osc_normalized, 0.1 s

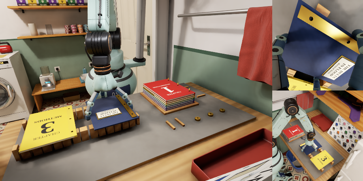R 321 -133 49, -4 1 -100, 100 -1 -4, 142, tips 0 -78 146, 82 43 139, -82 42 139. Base. Camera 884 -243 363, -84 36 -40, 41 91 -4

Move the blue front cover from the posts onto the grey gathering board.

[0.000, 0.000, 0.000, 0.000, 0.000, 0.000, -1.00, 0.000, -0.007, 0.000, -0.007, 0.007, 0.000, 0.000, 0.000, 0.000, 0.000, 0.000, 0.000]
